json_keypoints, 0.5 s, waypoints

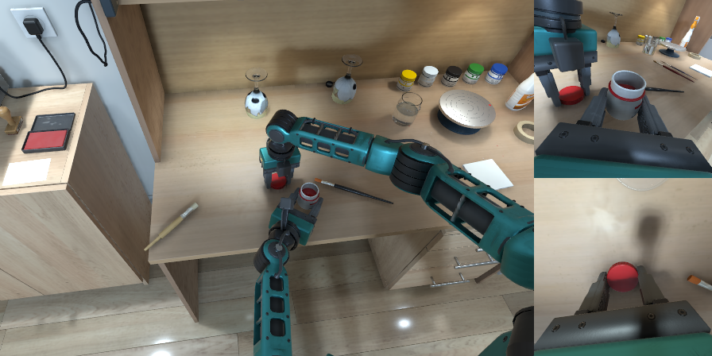R 583 -335 13, 0 0 -100, -60 -80 0, 48. L 472 -307 59, 15 -95 -26, -99 -16 0, 50. Camera 294 125 771, 34 -48 -81, -80 -60 2
{"right": {"points": [583.3, -335.6, 132.8, 603.8, -308.3, 12.9, 563.0, -362.3, 12.7]}, "left": {"points": [453.8, -192.1, 90.0, 437.5, -312.0, 58.9, 506.4, -301.1, 58.9]}}

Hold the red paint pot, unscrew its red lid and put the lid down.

{"right": {"points": [583.4, -335.5, 131.8, 608.1, -302.6, 11.9, 558.8, -367.9, 11.7]}, "left": {"points": [453.1, -191.5, 89.6, 442.0, -310.8, 58.8, 501.3, -301.2, 58.7]}}
